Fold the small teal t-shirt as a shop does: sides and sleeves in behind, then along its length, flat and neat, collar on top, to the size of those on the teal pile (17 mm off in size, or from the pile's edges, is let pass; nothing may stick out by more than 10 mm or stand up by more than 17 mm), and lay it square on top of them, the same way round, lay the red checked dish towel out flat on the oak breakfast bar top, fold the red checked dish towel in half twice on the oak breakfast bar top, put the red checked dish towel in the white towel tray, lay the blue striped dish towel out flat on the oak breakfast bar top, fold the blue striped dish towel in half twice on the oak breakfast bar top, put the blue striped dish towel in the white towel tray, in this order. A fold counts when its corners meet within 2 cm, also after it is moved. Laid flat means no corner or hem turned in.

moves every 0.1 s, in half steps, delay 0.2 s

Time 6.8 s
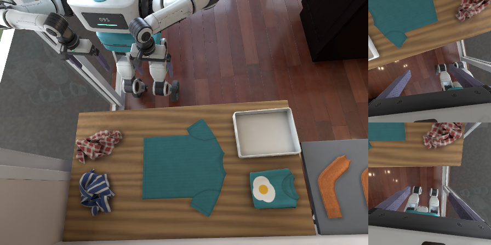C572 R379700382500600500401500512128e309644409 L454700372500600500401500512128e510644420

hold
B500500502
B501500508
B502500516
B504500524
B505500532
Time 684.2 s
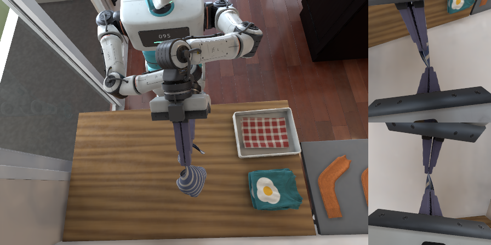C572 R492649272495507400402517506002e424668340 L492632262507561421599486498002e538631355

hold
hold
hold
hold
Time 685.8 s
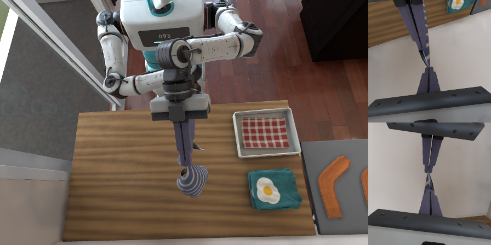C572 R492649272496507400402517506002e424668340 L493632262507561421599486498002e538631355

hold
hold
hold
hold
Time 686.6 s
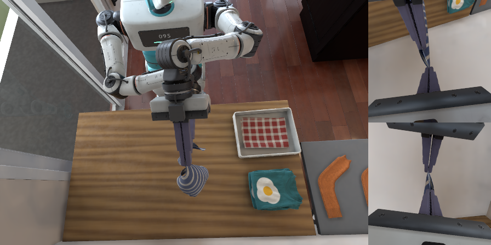C572 R492649272496507400402517506002e424668340 L493631262507561421599486498002e538631355

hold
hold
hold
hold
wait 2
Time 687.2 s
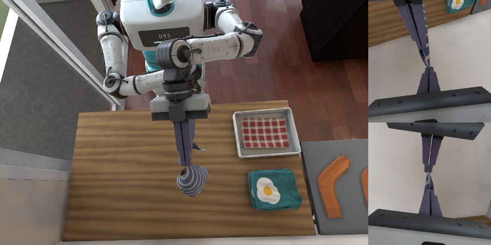C572 R492649272496507400402517506002e424668340 L493631262507561421599486498002e538631355

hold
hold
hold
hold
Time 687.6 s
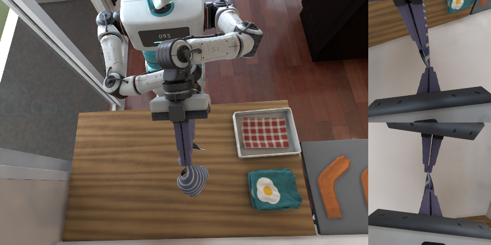C572 R492649272496507400402517506002e424668340 L493631262507561421599486498002e538631355

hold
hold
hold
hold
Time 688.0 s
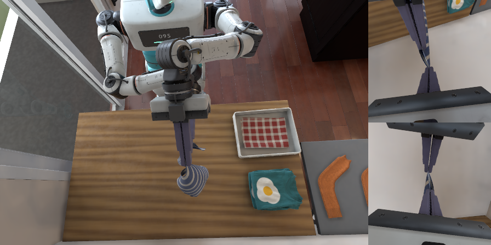C572 R492649272496507400402517506002e424668340 L493631262507561421599486498002e538631355

R500532510510500500500
R501542514512498499500
R502544516513498501500
R500546516515498501500
R500548516515498501500
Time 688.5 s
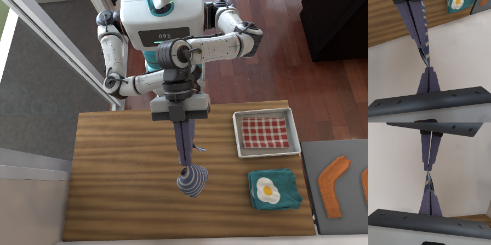C572 R492651273496509400402518505002e423670340 L493632262507561421599486498002e538631355

R502546518515498501500
R502546516515498501500
R502548516515498501500
R502548518515498501500e500510500
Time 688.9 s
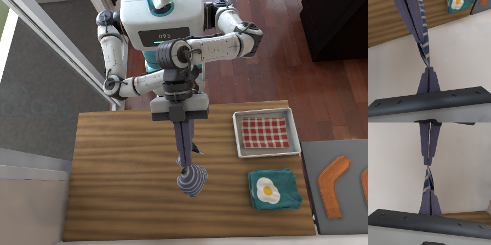C572 R492656275499514401402517504002e422672340 L493632262507561421599486498002e538631355

R500548518515498501500
R500544516513498501500
R502548516515498503500
R502548518515498503500
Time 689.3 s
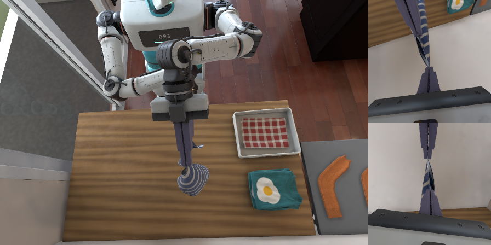C572 R492660277500518402402518503002e421674340 L493632262507561421599486498002e537631355

R502548518515498501500
R502546516515498501500
R500548516515498501500
R500548518515498501500
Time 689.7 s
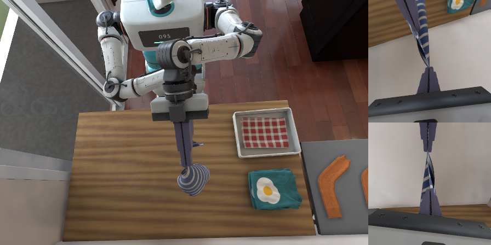C572 R492665278502523403401517502002e420676340 L493632262507561421599486498002e538631355

R502546518515498501500
R503536514
hold
hold
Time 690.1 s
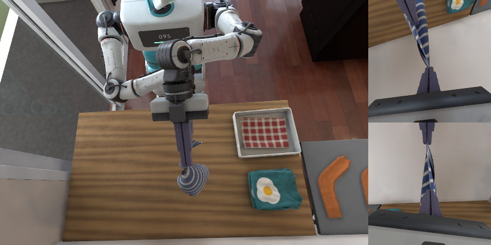C572 R492670280504527404402518501002e420679340 L493632262507561421599486498002e538631355

hold
hold
hold
hold
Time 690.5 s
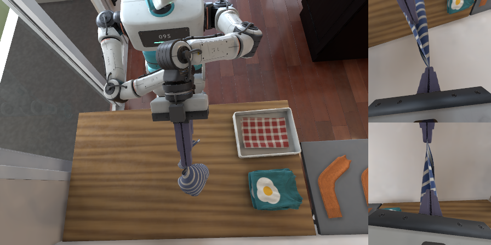C572 R492670280504527404402518501002e420679340 L493632262507561421599486498002e538631355

hold
hold
hold
hold
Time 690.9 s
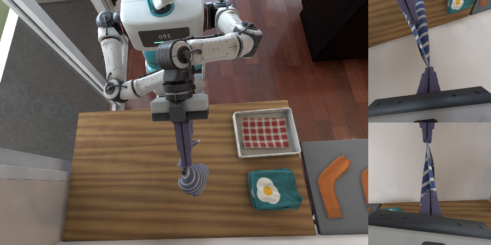C572 R492670280504527404402518501002e420679340 L493632262507561421599486498002e538631355

hold
hold
hold
L503474493489500498490
